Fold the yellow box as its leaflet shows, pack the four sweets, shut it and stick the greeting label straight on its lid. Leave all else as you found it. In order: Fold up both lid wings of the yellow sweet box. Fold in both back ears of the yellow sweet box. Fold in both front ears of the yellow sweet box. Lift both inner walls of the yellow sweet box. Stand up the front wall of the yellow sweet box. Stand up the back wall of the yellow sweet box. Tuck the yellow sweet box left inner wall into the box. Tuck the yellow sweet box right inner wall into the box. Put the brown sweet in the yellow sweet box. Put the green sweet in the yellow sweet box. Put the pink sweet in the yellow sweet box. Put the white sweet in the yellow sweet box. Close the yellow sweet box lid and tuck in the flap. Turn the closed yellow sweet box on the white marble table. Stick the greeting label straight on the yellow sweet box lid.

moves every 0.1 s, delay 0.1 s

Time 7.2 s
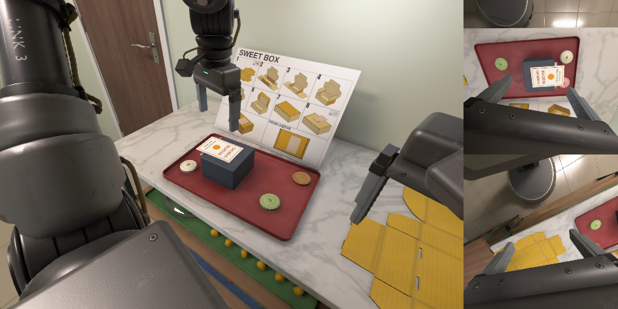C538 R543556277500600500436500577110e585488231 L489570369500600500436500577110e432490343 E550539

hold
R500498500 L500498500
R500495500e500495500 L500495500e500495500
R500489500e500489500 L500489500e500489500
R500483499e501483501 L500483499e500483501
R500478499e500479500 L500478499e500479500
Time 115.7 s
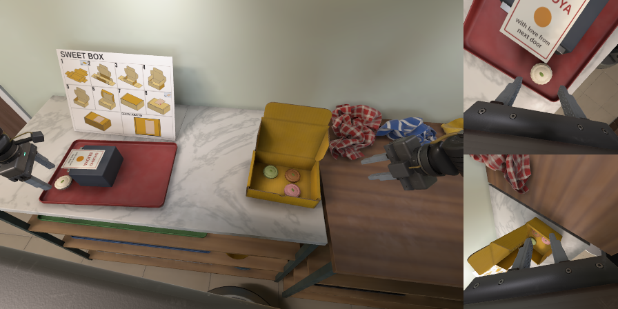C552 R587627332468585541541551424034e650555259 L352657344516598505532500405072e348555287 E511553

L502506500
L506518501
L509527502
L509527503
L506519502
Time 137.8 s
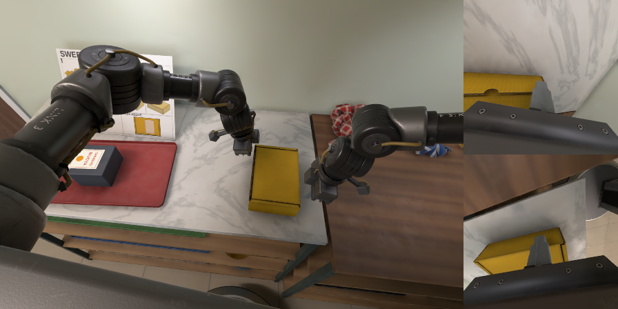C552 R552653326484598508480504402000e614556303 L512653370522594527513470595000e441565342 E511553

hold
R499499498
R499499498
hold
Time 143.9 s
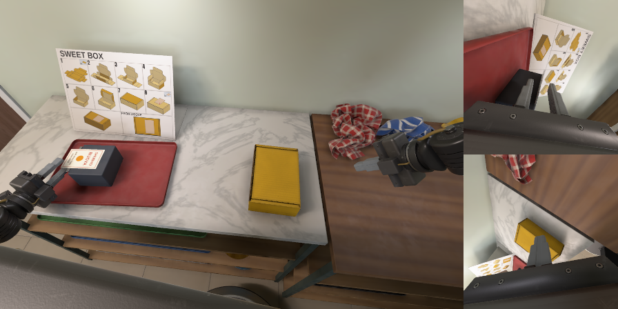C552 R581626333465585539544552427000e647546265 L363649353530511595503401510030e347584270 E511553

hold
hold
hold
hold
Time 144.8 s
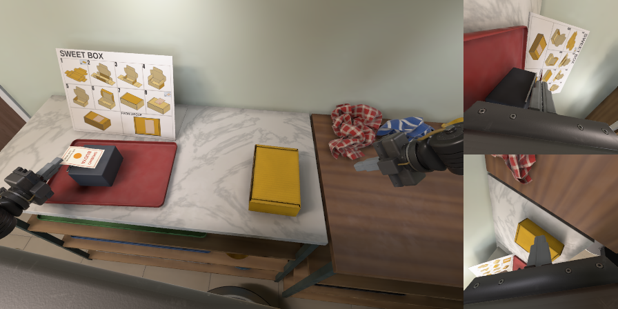C552 R581626333465585539544552427000e647546265 L363643353530511595503401510000e346579269 E511553

L500475499
L500490500
hold
hold
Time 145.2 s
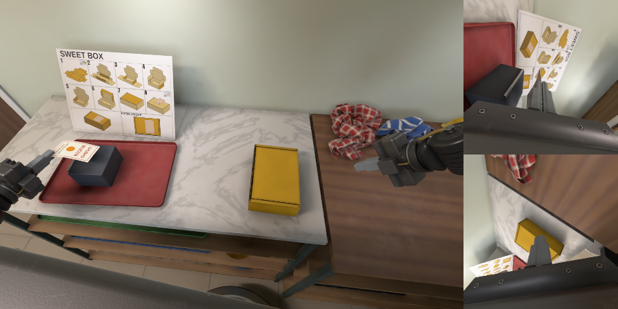C552 R581626334465585539544552427000e647546265 L363634353530511595503401510000e343569269 E511553

hold
L524498497
L547497495500501500500
L562496494
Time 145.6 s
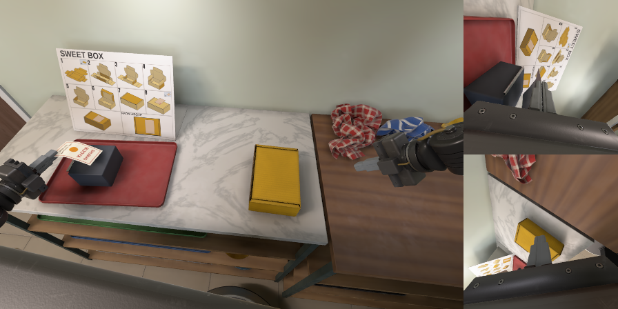C552 R581626333465585539544552427000e647546265 L369634352530511595503401510000e343569269 E511553

L563496494499501500500
L564497494499502500500
L564497494
L564497494500502500500
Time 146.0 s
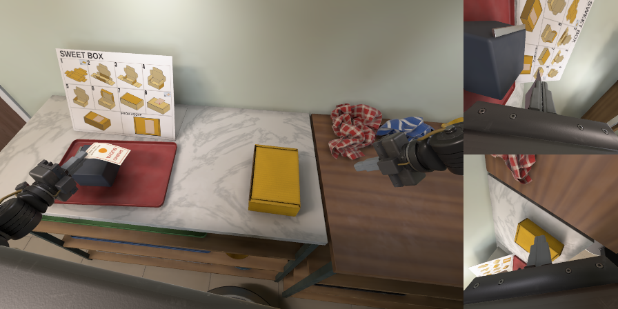C552 R581626333465585539544552427000e647546265 L392633350531512594503401511000e344572270 E511553

L563497494
L562498494499502500500e515534511
L562498493
L563498493
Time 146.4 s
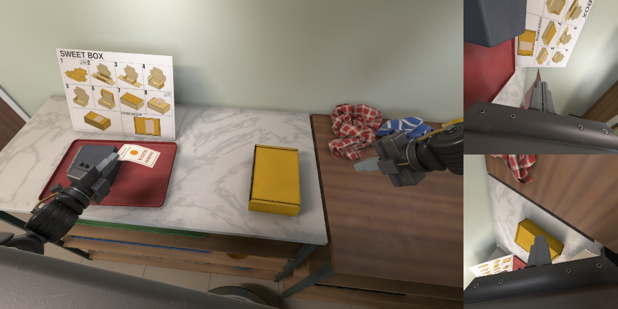C552 R581626333465585539544552427000e647546265 L417632348533512594504401512000e348583272 E511553

L563499493500501500500
L563500494499502500500
L563500494
L563500494499502500500
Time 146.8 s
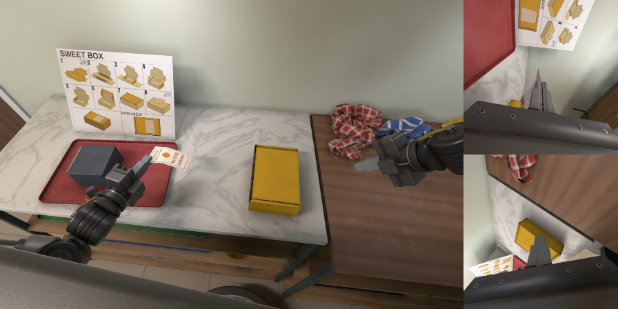C552 R581626333465585539544552427000e647546265 L441632345534513593504401513000e358602276 E511553

L563501493e551555497
L563501493e556555490
L562502493500501500500e561552485
L562502494500501501500
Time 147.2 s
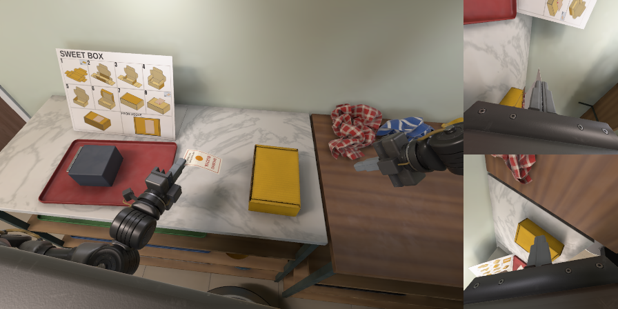C552 R581626333465585539544552427000e647546265 L466632343535514593504401513000e378623275 E511553

L562502494499502501500
L563503493
L562503493e566526485
L562503493500501500500e566521484
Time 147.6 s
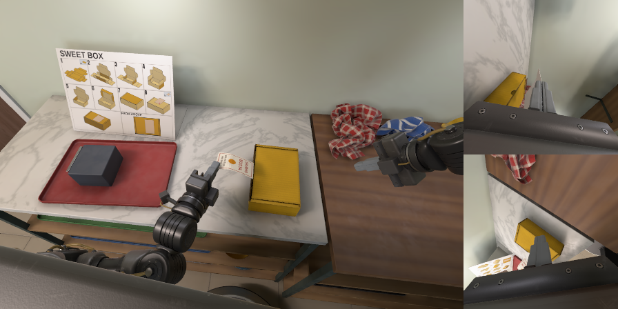C552 R581626333465585539544552427000e647546265 L490633340537515592505401514000e403638272 E511553

L563503493499502500500
L562503494
L559503494
L539502496
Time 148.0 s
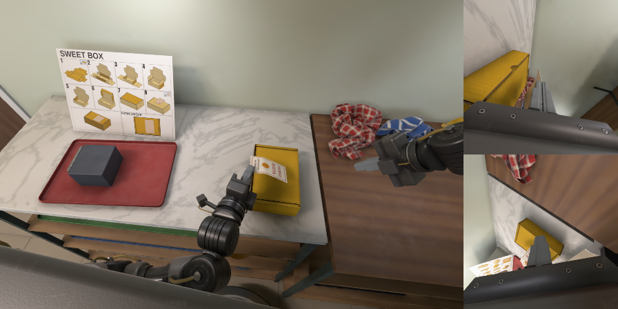C552 R581626333465585539544552427000e647546265 L514634338538515591506401514000e428645267 E511553

R500500500
L501500499
hold
L499500500500501500500
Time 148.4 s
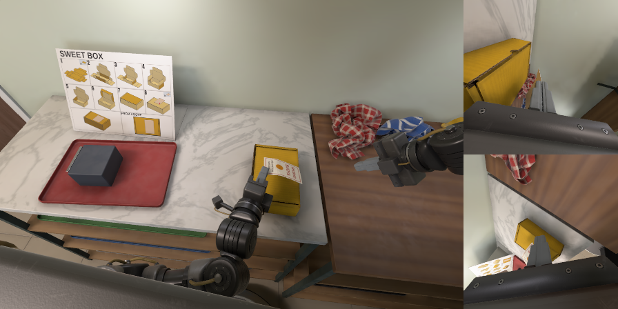C552 R581626334465585539544552427000e647546265 L521635337538516591506401515000e438645265 E511553

hold
hold
hold
hold
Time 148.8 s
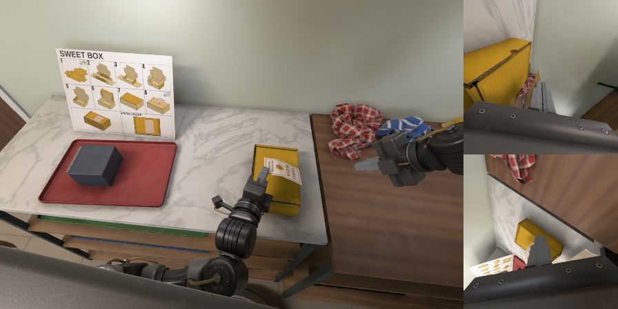C552 R581626333465585539544552427000e647546265 L521635337539516591506401514000e437645266 E511553

L498499500
hold
hold
hold
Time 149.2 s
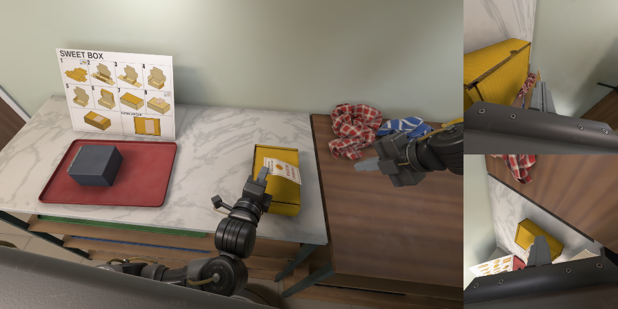C552 R581626333465585539544552427000e647546265 L521634337539516591506401514000e437645266 E511553

R488506501496506502500 L499511504
R476512503492512505500 L497521506
R468516505489516507500 L495525506e488499505
R468516506489517507500 L495521502e490499503
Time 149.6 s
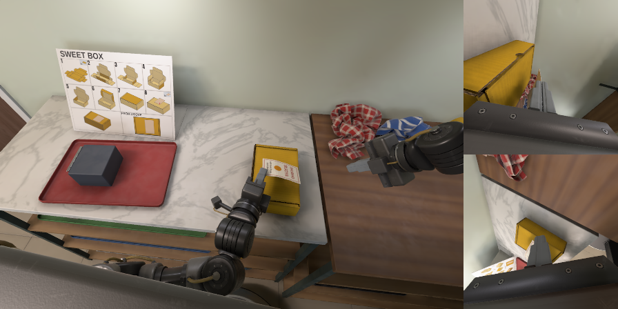C552 R575629334466586537534548419000e644547270 L520639339539515591506401514000e435645267 E511553

R469516505489517506500 L496517498
R470516503490517506500e477506532 L497516496
R469515503490517506500 L498515495
R469516503490517506500 L498513496
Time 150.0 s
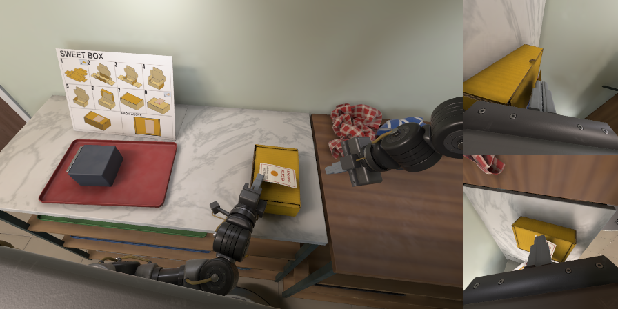C552 R563635336466588532511538408000e637550282 L519646338539516591506401514000e432645267 E511553

R468516505489517505500 L498508498
R469517505489517505500
R465522505491514504500 L500500500
R463528505493512503500
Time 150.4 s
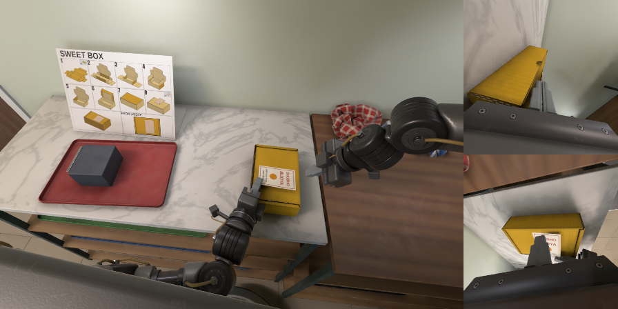C552 R551642338467590527487524404000e627554292 L518649337539516591506401514000e431645265 E511553

R473528503e476520518
R488524501499503501500e487515508
R499514500e499508500
Re501503499 L500499499500500500514
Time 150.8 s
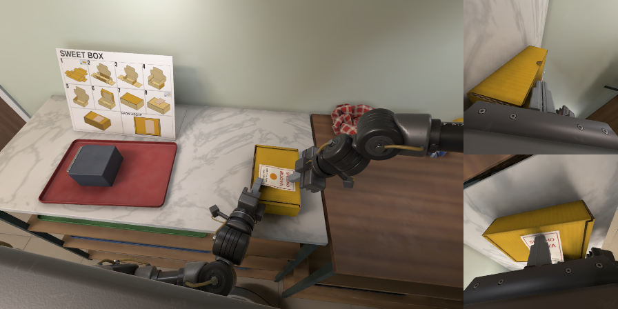C552 R542651339467591526478519404000e618561300 L519649337539516591506401515000e432645265 E511553

L500498500500500500509
L499498499
L497498495
L495499489
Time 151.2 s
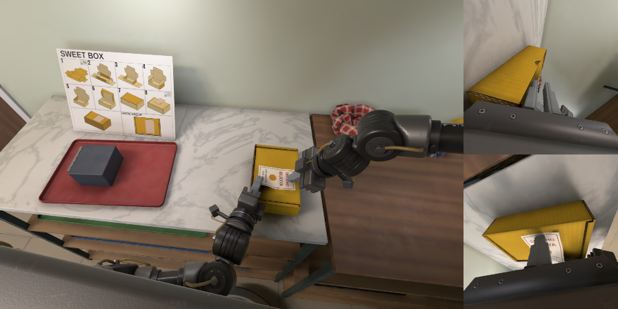C552 R542651339466590526478520404000e618562300 L518648337539516591506401514008e432645266 E511553

L493499485
R502503499 L492497486500501500500
R502498499 L489484496500505500500
R499493500 L486469508499510500540
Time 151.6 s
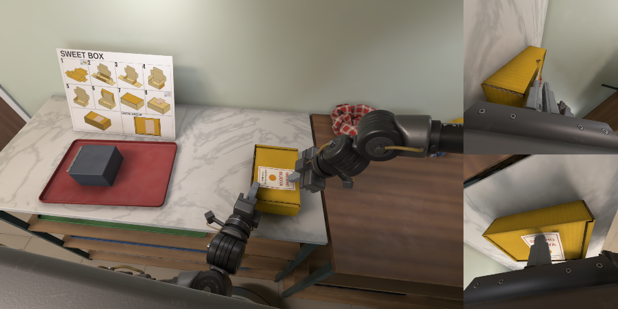C552 R542651339466590526478520404000e618562300 L515647332540516590506401514008e429646262 E511553

R483494503 L478463516498515501540e445482545
R467498505 L473466516497519502540
R470506504 L467470517496521503540
R485510502 L465472517496522503540
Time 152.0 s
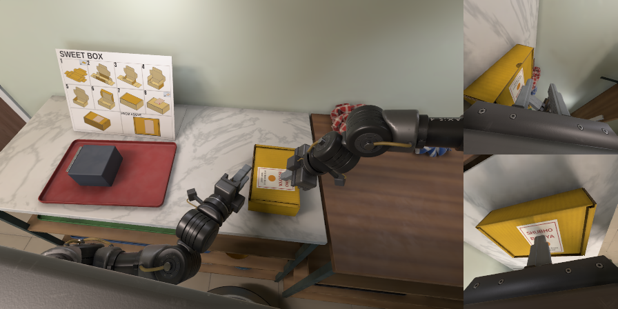C552 R534650340466591526478519404000e613561303 L507634337557519580511402516039e410640275 E511553

R499508500 L466473516496522504533
L470476514496521505500
R503498499 L479485510496514504500
R499493499 L488495505497507502500
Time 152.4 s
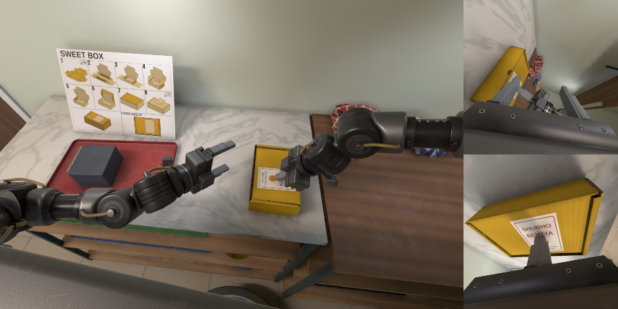C552 R533651341466590526478520404000e610563305 L494624343575526561520403516079e380611298 E511553

R483493502 L498500500
R468497504
R471505504
R486510502
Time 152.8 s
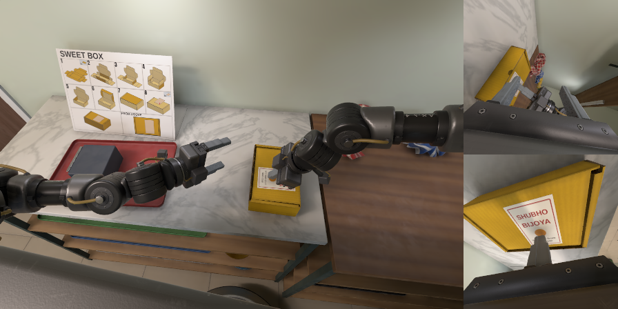C552 R525650341466591526478519404000e605562307 L493623343577528558522404517079e374603302 E511553

R498509500
R502503500
R502496500
R503487500e502486501
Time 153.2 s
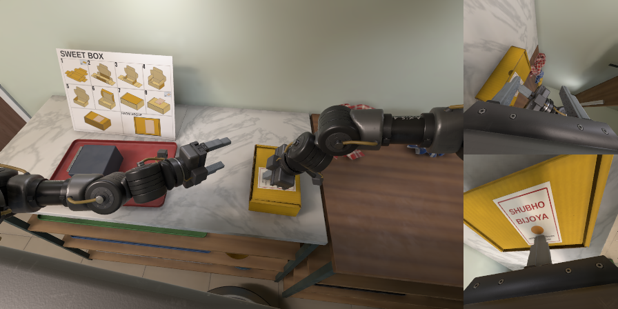C552 R523652342466590526478520404000e602565309 L493623343577528558522404517079e374603302 E511553

R511471499
R522459497500500500540
R538462494501500500540
R552472492501501500540
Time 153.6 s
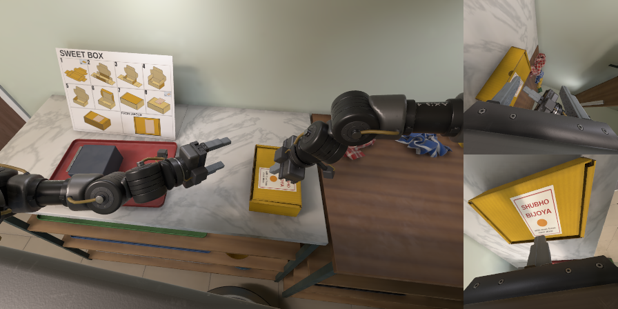C553 R529640341467591526478520404002e606557307 L493623343577527558522404517079e375603301 E511553

R559480491501501499540e548481466
R560482492501500500540e546483463
R559482492501500500540
R555483492501500500528
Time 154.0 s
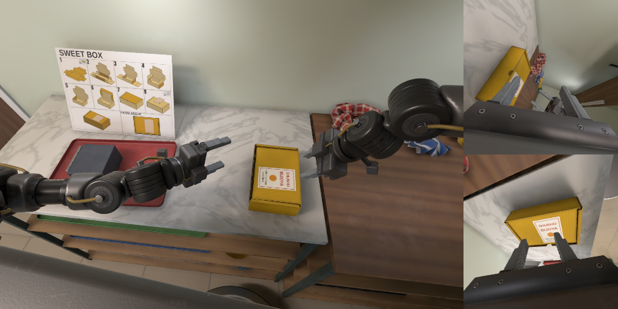C552 R551631338467590528478521405059e624548295 L493623343577528558522404517079e374602302 E511553

R536488494
R516495497
hold
hold
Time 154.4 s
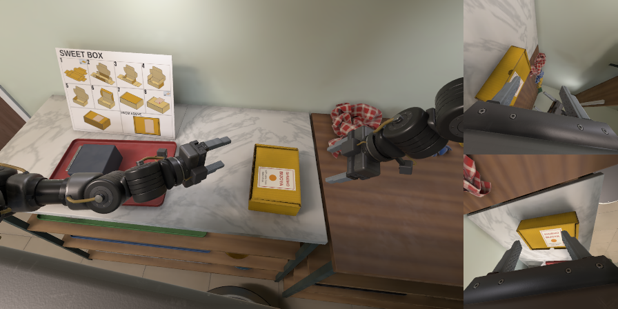C552 R563627336467590529478522405080e635546284 L493622343577528558522404517079e374602302 E511553

hold
R501500499
hold
L502499499
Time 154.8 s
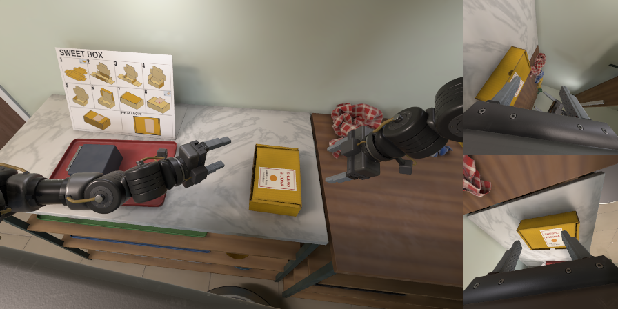C552 R563627336467590529478522405080e635546284 L493623343577528558522404517079e374602302 E511553

L501500499
hold
hold
hold
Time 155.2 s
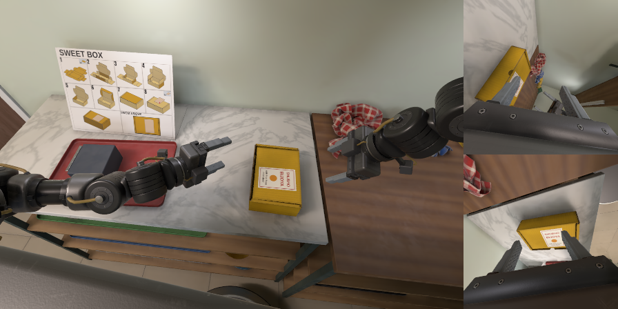C552 R563628336467590529478522405080e635546283 L493623343577528558522404517079e375603302 E511553

hold
hold
hold
hold
hold
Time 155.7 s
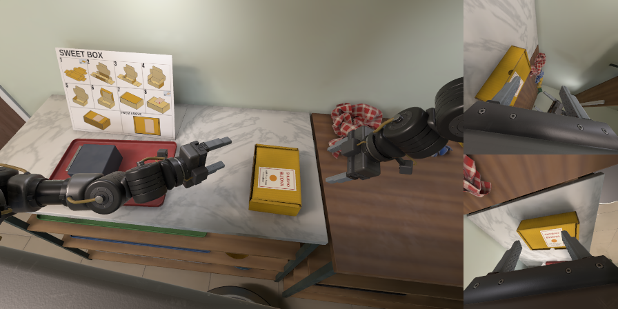C552 R563628336467590529478522405080e635546284 L493623343577528558522404517079e375603302 E511553

hold
hold
hold
hold
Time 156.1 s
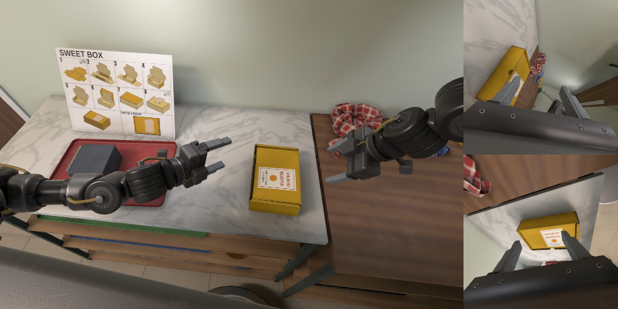C552 R563628336467590529478522405080e635546284 L493623343577528558522404517079e375603302 E511553

done
